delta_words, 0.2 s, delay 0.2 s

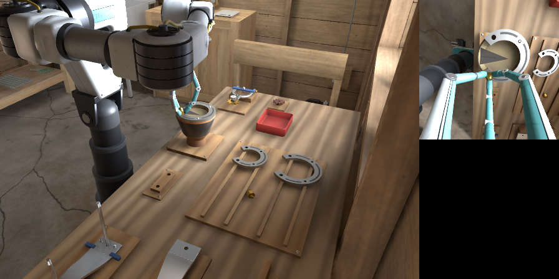R -89 491 937, 0 100 0, 64 0 -77, 12, tips 0 -12 198, 11 6 198, -11 7 199. Camera 630, 0 54 84, 100 -1 0

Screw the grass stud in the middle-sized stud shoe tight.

R right 0 cw 68 open 2t500519492i474487488m526483487
